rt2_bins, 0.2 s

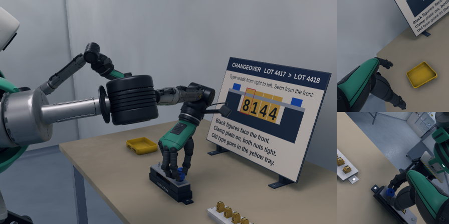R 498 -204 70, 1 0 -100, -97 -25 -1, 19, tips 15 29 124, 24 63 126, 7 63 125, -10 43 55, -22 42 50. L 541 251 158, 0 0 -100, -100 0 0, 96, tips 15 12 123, 23 -106 124, 6 -106 125, -10 -40 66, -21 -39 60. Base. Camera 11 -1055 511, 46 85 -27, 87 -48 -4

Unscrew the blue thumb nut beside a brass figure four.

0 128 128 128 128 128 115 241 128 117 132 129 135 130 128 132 130 128 128 128 128 128 128 128 128 128 128 128 128 0 128 128 128 128 128 128 128 128 128 128 128 128 128 128 128 128 128 128
